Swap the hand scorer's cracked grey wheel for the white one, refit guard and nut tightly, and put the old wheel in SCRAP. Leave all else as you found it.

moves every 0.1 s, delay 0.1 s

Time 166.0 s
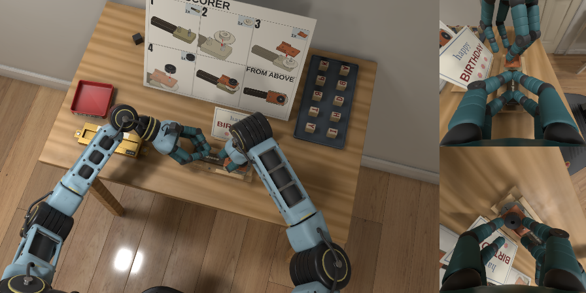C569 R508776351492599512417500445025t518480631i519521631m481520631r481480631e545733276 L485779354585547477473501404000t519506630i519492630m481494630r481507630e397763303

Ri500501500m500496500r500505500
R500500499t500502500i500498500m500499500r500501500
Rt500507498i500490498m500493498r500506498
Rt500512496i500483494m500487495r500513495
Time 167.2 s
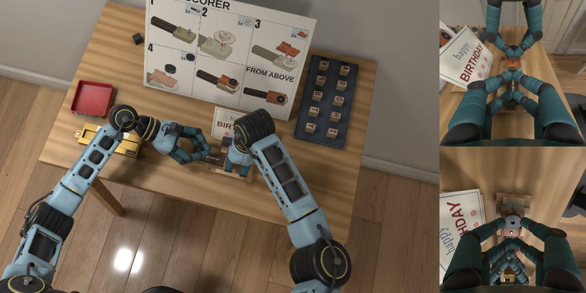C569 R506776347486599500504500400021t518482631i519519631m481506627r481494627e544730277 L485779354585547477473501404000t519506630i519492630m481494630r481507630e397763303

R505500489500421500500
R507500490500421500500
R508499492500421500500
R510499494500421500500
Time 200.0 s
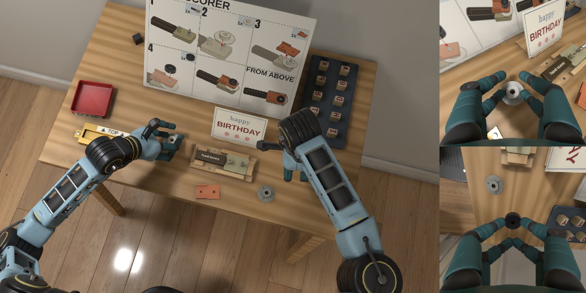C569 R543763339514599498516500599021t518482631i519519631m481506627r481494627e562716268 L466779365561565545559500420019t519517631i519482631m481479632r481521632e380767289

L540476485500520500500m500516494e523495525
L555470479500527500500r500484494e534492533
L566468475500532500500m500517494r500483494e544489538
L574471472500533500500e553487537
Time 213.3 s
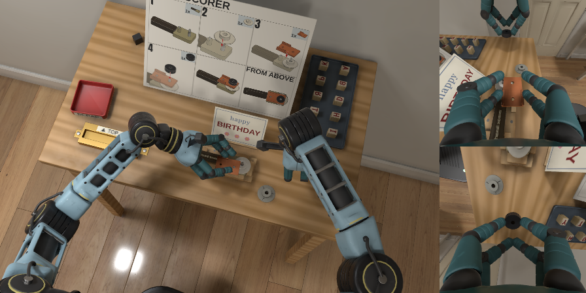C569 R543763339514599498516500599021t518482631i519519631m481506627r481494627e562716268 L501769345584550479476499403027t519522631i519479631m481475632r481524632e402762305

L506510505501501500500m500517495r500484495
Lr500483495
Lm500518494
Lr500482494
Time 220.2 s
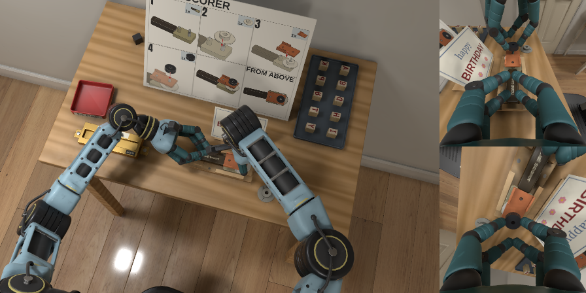C569 R515774348514599502484500599021t518482631i519519631m481506627r481494627e544719279 L484779355585547477474500404000t519505632i519490631m481490631r481510631e396762304

Li500505500m500505500r500495500
Li500505500m500505500r500495500
Lt500495498i500507497m500508497r500493497
Li500506497m500506497r500495497
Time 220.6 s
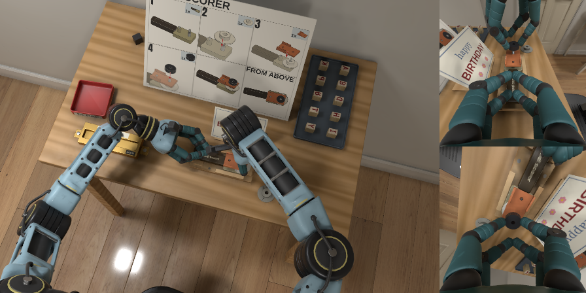C569 R515774348514599502484500599021t518482631i519519631m481506627r481494627e543719279 L484779355585547477474500404000t519505632i519493631m481493632r481506631e396762304

Lt500496498i500505497r500496498
Lt500496498
hold
R501501500
R501503500
R501504500 Li500505498
R500505499 Lt500497498
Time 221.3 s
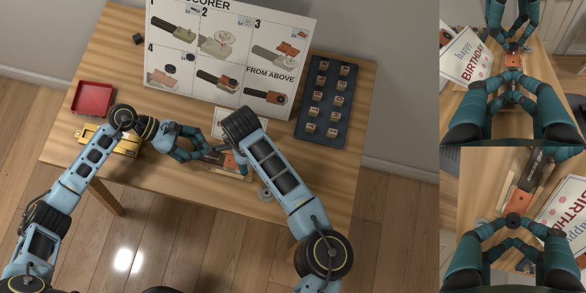C569 R515774348514599502484500599021t518482631i519519631m481506627r481494627e543720279 L485779355585547477474500404000t519504631i519492631m481493631r481506630e396762304

R500505499
R500505499
Lt500497499i500504498
hold
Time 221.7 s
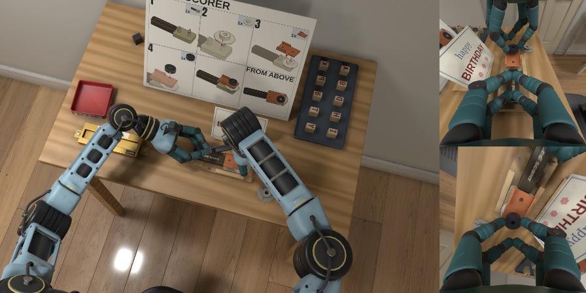C569 R515776348514599502484500599021t518482631i519519631m481506627r481494627e543720279 L485779355585547477474500404000t519505631i519492631m481493631r481506630e396762304

hold
hold
R500499496500524501500
R499499493500548501500 Lt500498498
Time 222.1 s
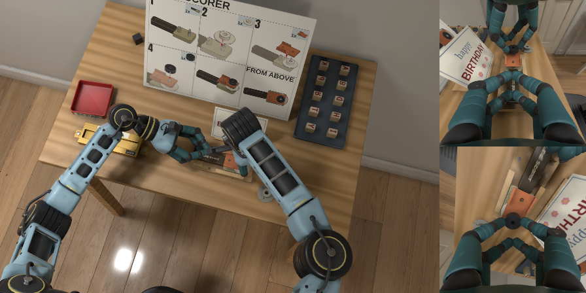C569 R515776348514599502485500599021t518482631i519519631m481506627r481494627e543720279 L485779355585547477474500404000t519505631i519492631m481493631r481506630e396762304

R498499491500568501500
R496499490500575500500 Lt500498499
R494499491500578500500
R493499492500579500500
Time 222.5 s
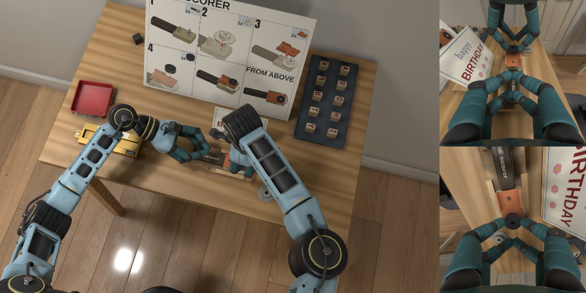C569 R514776345511599492560500580021t518482631i519519631m481506627r481494627e540721280 L485779355585547477474500404000t519505631i519492631m481493631r481506630e396762304

R491499494500579500500
R491499496500579500500
R490500498500579500500e498511499
R490500500500579500500
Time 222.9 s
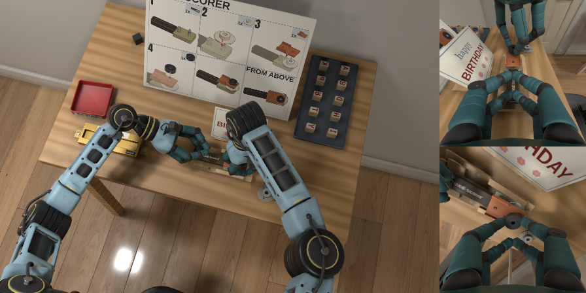C569 R511776343501599486600500507021t518482631i519519631m481506627r481494627e540723280 L485779355585547477474500404000t519505631i519492631m481493631r481506630e396762304

R491500502500579500500
R492499504500578500500
R493499506500578500500 Lm500505498
R494499507500578500500
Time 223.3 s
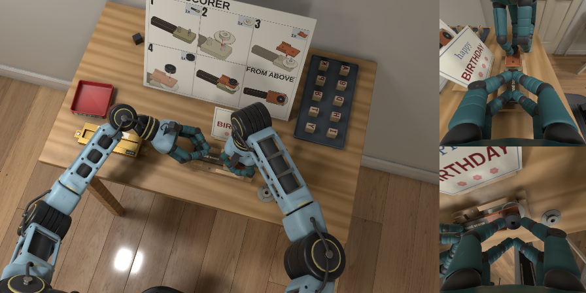C569 R508776345490599491571500429021t518482631i519519631m481506627r481494627e541727279 L485779355585547477474500404000t519505631i519492631m481493631r481506630e396762304

R496500509500579501500 Li500503498
R498500509500579501500 Lr500498498
R501499509500579501500
R503499509500579501500
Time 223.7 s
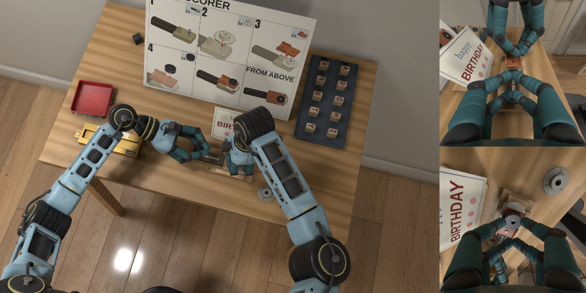C569 R507776348486599500503500400021t518482631i519520631m481506627r481494627e543728277 L485779355585547477474500404000t519505631i519492630m481493631r481506630e396762304

R505499508500579500500 Lt500498499r500497499
R506499507500579500500e500509497
R508499505500579500500
R509500504500579501500
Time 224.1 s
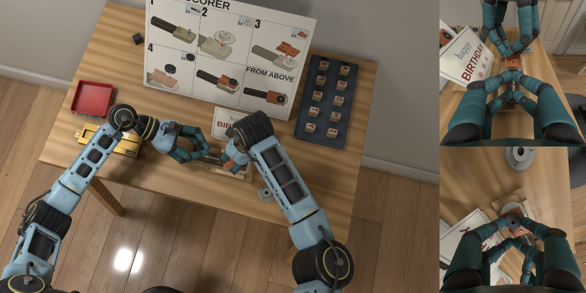C569 R508776351492599511419500441021t518482631i519520631m481506627r481494627e545732276 L485779355585547477474500404000t519505631i519492630m481493631r481506630e396762304

R510500502500579500500
R510499500500578500500
R510499497500578500500
R509499496500575500500t500510497i500483494m500495498r500505498
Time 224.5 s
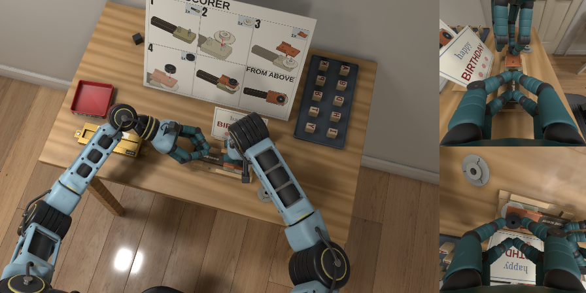C569 R511776352502599514401500512021t518482631i519520631m481506627r481494627e544733276 L485779355585547477474500404000t519505631i519492630m481493631r481506630e396762304

R507499497500555500500t500504499i500494498m500498499r500502499
R504498498500532500500t500499500i500501500m500501500r500499500
Rt500497500i500503500m500503500r500497500
Rt500496500i500505500m500505500r500495500
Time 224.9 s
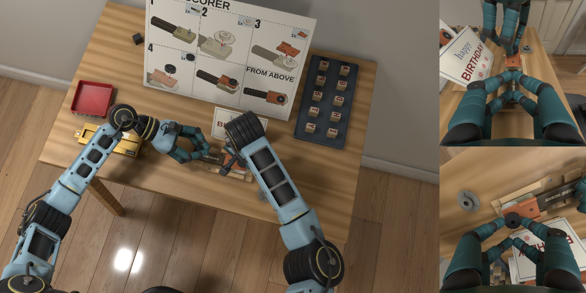C569 R514776351509599510424500564025t518480632i519521632m481508627r481493627e541734277 L485779355585547477474500404000t519505631i519492630m481493631r481506630e396762304

Rt500495499i500506499m500511502r500489502
Rt500497499i500502499m500512503r500488503
Rt500499500m500510503r500489503
Ri500498500m500507502r500493502
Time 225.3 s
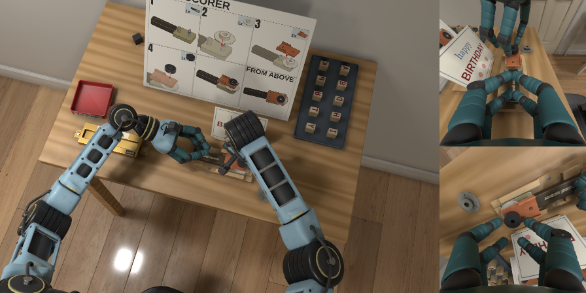C569 R514776351509599510424500565033t518476631i519525631m481519630r481481630e541733277 L485779355585547477474500404000t519505631i519492630m481493631r481506630e396762304

R498499500500487500500r500496501
R496499502500464500500m500503501
R493499502500441500500r500498500
R491500501501427500500
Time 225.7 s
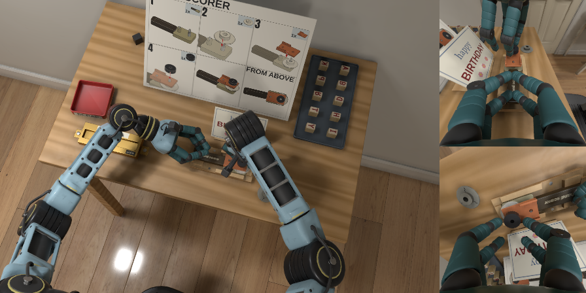C569 R513776352506599512409500541031t518476632i519524631m481523631r481477631e543733276 L485779355585547477474500404000t519505631i519492630m481493631r481506630e396762304

R489500500501422500500
R489500498501420500500
R490499496500420500500
R491499493500420500500 Li500503499
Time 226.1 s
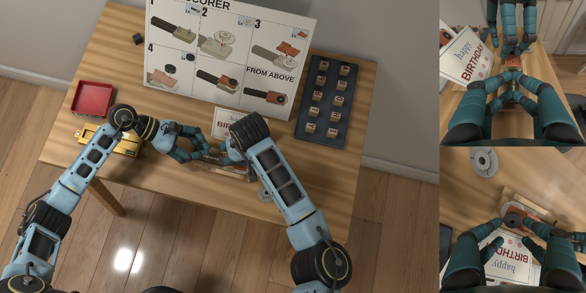C569 R509776351494599513410500457031t518476632i519524631m481523631r481476631e545731276 L485779355585547477474500404000t519505631i519492630m481493631r481506630e396762304

R493499491500420500500e497496503
R495499490500419500500
R497499489500419501500
R499499489500419501500
